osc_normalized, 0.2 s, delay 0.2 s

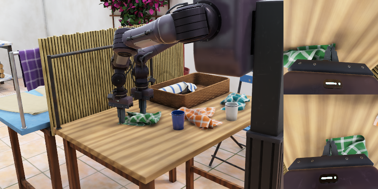R 567 -115 13, 0 0 -100, -100 -7 0, 4. L 572 38 13, 0 0 -100, 98 18 0, 2. Camera -448 1068 583, 62 -72 -29, -77 -64 -5

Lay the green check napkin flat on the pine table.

[0.004, -0.006, 0.027, -0.003, -0.009, -0.008, 0.88, 0.003, 0.001, 0.027, -0.008, -0.020, -0.021, 1.00]
